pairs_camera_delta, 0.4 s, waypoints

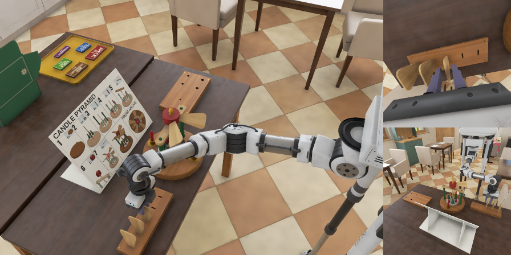R -162 271 1158, -1 69 73, 41 -66 63, 24. Base. Camera 1146, 0 -68 -73

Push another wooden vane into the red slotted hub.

position x=+0 y=+19 z=+21 rotation rx=+0.1 ry=-0.1 rz=+0.0 | base forward=+0 left=+0 turn_left=+0.0
